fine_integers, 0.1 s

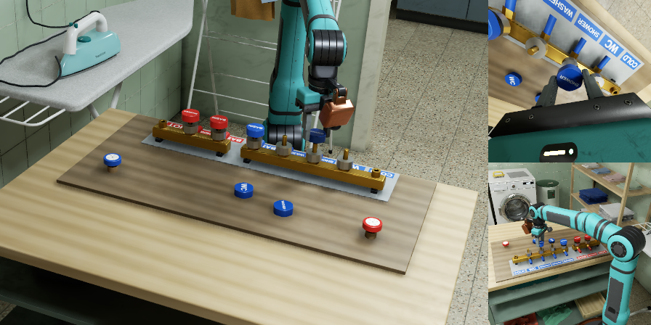R 546 322 136, 0 0 -100, -81 59 0, 46. Base. Camera 2171 1005 1004, -77 -42 -48, -50 86 6
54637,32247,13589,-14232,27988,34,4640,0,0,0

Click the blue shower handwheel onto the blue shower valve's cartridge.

54678,32262,12246,-14230,27988,35,3640,-6,6,3
